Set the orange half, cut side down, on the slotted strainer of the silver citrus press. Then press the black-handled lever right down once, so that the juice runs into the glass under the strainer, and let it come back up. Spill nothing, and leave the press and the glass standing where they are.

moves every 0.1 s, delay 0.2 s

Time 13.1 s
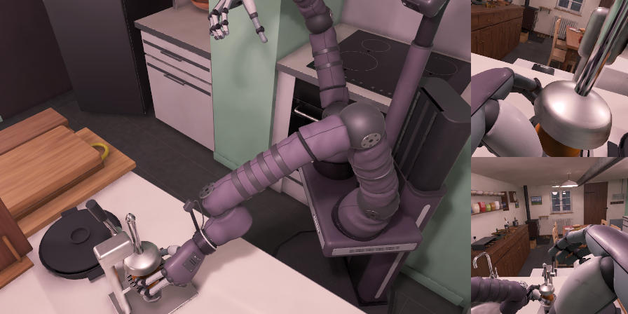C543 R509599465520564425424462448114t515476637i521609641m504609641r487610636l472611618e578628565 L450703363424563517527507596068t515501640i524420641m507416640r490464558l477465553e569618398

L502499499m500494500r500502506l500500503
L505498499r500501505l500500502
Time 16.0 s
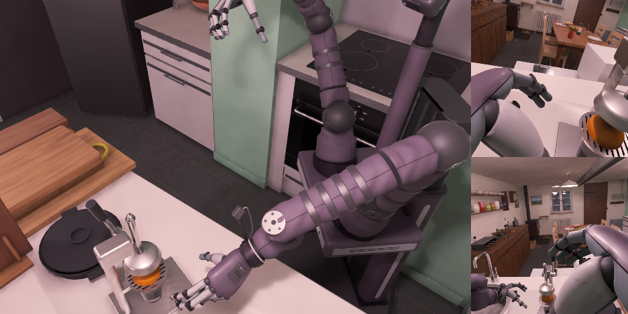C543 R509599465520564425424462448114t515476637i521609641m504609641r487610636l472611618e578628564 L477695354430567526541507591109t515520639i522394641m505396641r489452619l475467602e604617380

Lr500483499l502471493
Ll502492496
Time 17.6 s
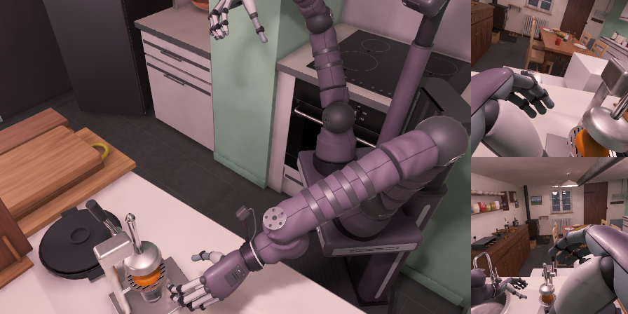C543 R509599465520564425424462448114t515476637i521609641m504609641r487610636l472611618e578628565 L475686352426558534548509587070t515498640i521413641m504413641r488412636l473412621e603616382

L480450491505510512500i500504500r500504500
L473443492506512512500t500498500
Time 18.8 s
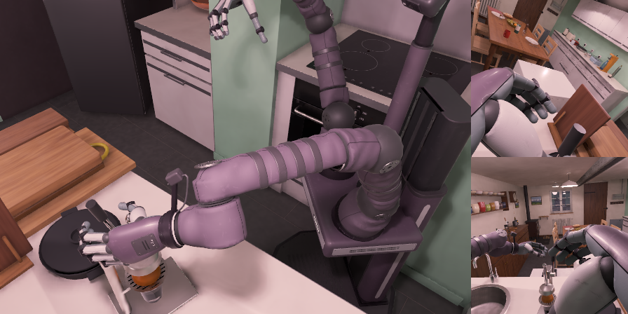C543 R509599465519564425423462448114t515476637i521609641m504609641r487610636l472611618e578628565 L438640356436541565571499571060t515495640i521421641m504420641r488420636l473417621e574621383

L476519547
L488517544497502504500
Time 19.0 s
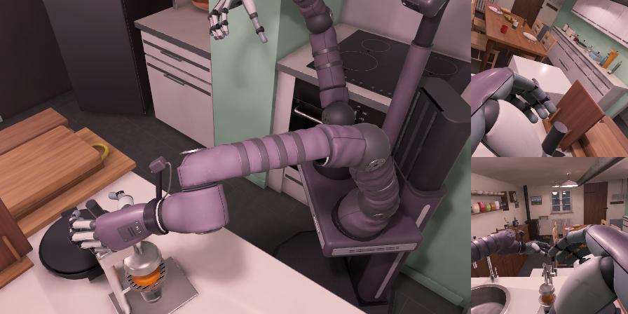C543 R509599465520564425424462448114t515476637i521609641m504609641r487610636l472611618e578628565 L432642363437542565571498570060t515496640i521421641m504420641r488420636l473417621e569622386

L500514540494506508500
L513509530490509512500
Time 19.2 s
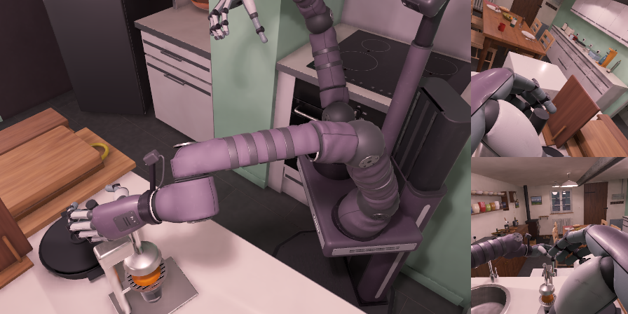C543 R509599465520564425424462448114t515476637i521609641m504609641r487610636l472611618e578628565 L428645371436541565571498570060t515496640i521421641m504420641r488420636l473417621e567622388

L521507522488511514500
L523508520486512515500
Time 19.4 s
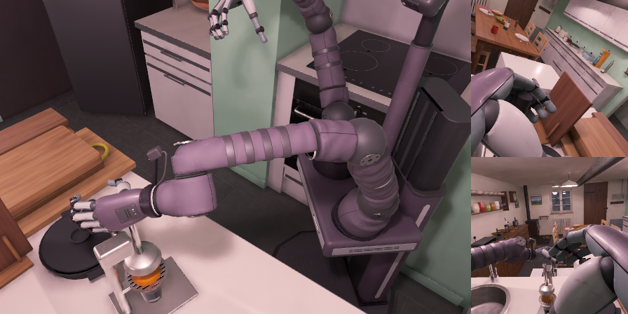C543 R509599465520564425424462448114t515476637i521609641m504609641r487610636l472611618e578628565 L428647378436541566573505568060t515496640i521420641m504420641r488420636l473417621e568622389

L523508518485512515500
L522507516485512515500
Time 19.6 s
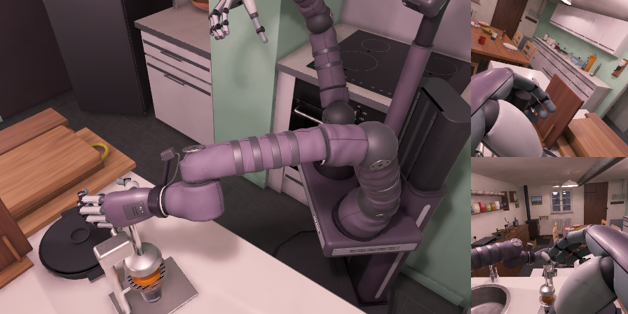C543 R509599465520564425424462448114t515476637i521609641m504609641r487610636l472611618e578628565 L432648381437541567577516562060t515496640i521420641m504420641r488420636l473417621e572621385

L522508515484512515500
L521510513483512515500i500501499
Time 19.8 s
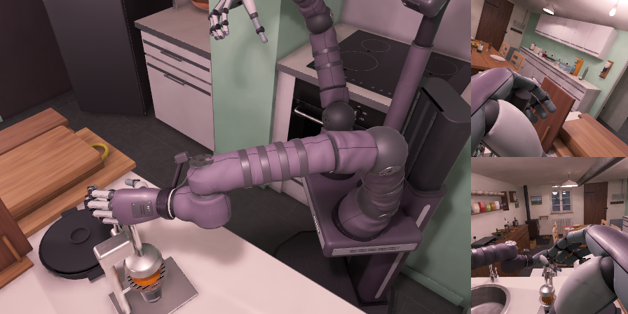C543 R509599465520564425423462448114t515476637i521609641m504609641r487610636l472611618e578628565 L436650383438541567579528555060t515496640i521420641m504420641r488420636l473417621e576621381

L520511512483512514500
L520513511482511514500
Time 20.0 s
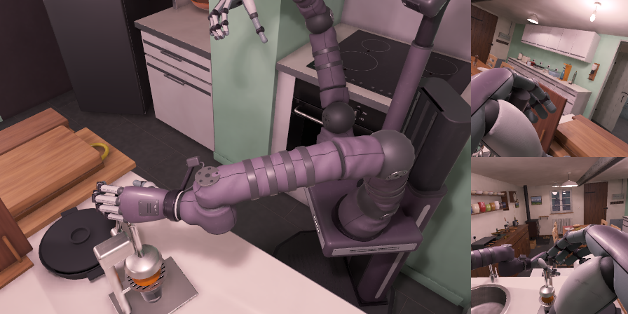C543 R509599465520564425423462448114t515476637i521609641m504609641r487610636l472611618e578628565 L439652386440543567579539546060t515496640i521420641m504420641r488420636l473417621e578621379

L519515510482510513500i500501500
L518517508482510513500
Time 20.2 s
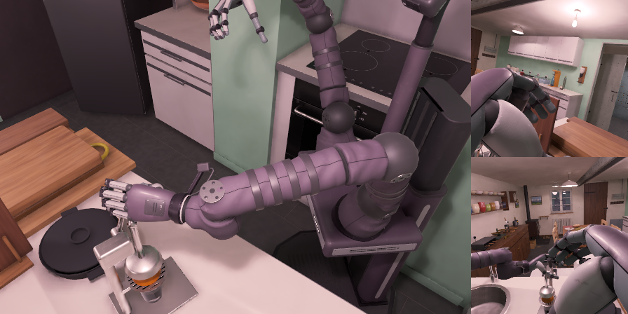C543 R509599465520564425424462448114t515476637i521609641m504609641r487610636l472611618e578628565 L442654388441545567579550536060t515496640i521420640m504420641r488420636l473417621e580622377

L517517507482509512500
L514518506483508511500
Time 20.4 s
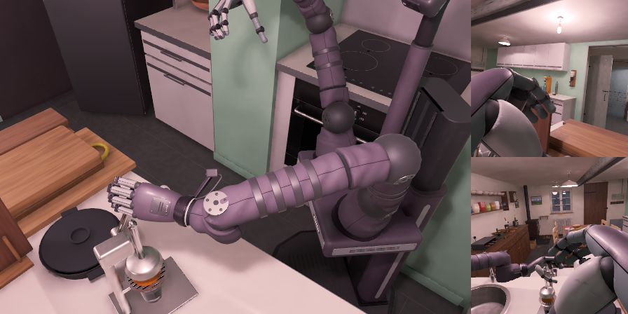C543 R509599465520564425424462448114t515476637i521609641m504609641r487610636l472611618e578628565 L445657389441548565576559526060t515496640i521421640m504420641r488420636l473417621e581622376

L511518505484506511500i500501501
L508518503487503512500
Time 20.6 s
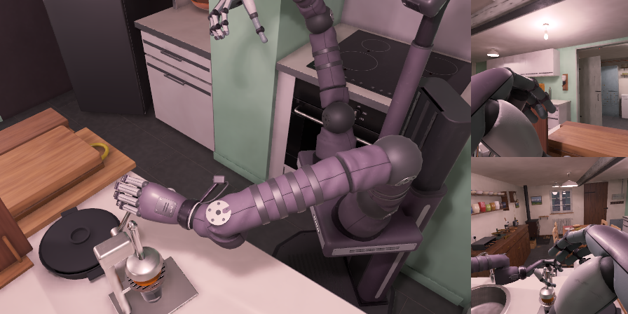C543 R509599465520564425424462448114t515476637i521609641m504609641r487610636l472611618e578628565 L448660390441550563573567515060t515496640i521421640m504420641r488420636l473417621e581622376

L506519502488501513500
L504521501489500514500
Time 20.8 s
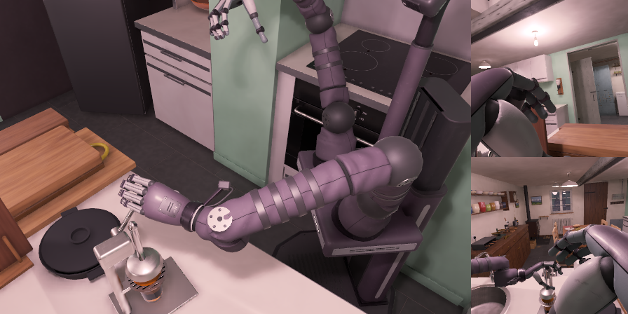C543 R509599465520564425424462448114t515476637i521609641m504609641r487610636l472611618e578628565 L450663391440552560569572506061t515496640i521420641m504420641r488420636l473417621e581622375

L503523500490500514500i500503500
L503526500490500514500
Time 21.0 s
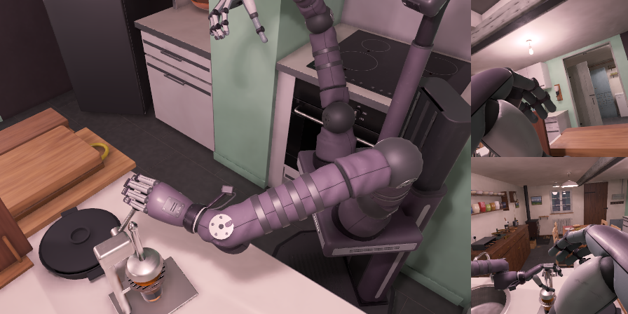C543 R509599465520564425424462448114t515476637i521609641m504609641r487610636l472611618e578628565 L450665391436552557563578500061t515496640i522419641m504420641r488420636l473417621e581623374

L503528501491500514500i499505500m501503500
L502529500491499515500i498505500e486511492
